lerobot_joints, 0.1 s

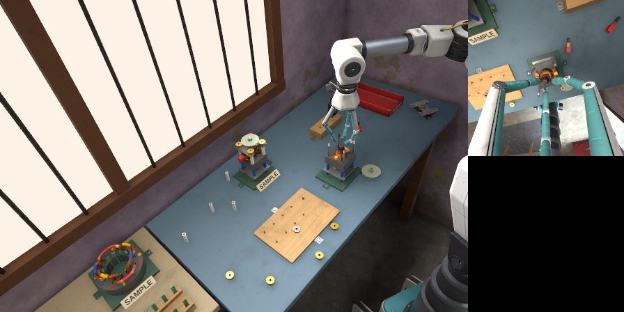R joints 104 13 -92 85 -80 91 6, 494 91 187, 0 0 -100, -40 -92 0, 30, tips 0 -21 199, 18 11 200, -19 10 200. Torso joints 312. Base. Camera -256 657 1004, 72 -16 -68, -35 -92 -15
{"j1.pos": 104.1, "j2.pos": 12.8, "j3.pos": -92.2, "j4.pos": 85.4, "j5.pos": -80.2, "j6.pos": 91.1, "j7.pos": 6.2, "grip.pos": 17, "thumb_x.pos": 0.0, "thumb_y.pos": -21.1, "thumb_z.pos": 199.3, "index_x.pos": 18.5, "index_y.pos": 10.8, "index_z.pos": 199.9, "middle_x.pos": -18.5, "middle_y.pos": 10.2, "middle_z.pos": 199.7, "t1.pos": 312.2, "forward.pos": 0.0, "left.pos": 0.0, "turn_left.pos": 0.0}

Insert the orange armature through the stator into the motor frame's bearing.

{"j1.pos": 104.1, "j2.pos": 12.4, "j3.pos": -92.1, "j4.pos": 85.5, "j5.pos": -80.2, "j6.pos": 91.0, "j7.pos": 6.6, "grip.pos": 17, "thumb_x.pos": 0.0, "thumb_y.pos": -21.3, "thumb_z.pos": 199.4, "index_x.pos": 18.3, "index_y.pos": 10.9, "index_z.pos": 199.9, "middle_x.pos": -18.9, "middle_y.pos": 10.2, "middle_z.pos": 199.8, "t1.pos": 312.2, "forward.pos": 0.0, "left.pos": 0.0, "turn_left.pos": 0.0}
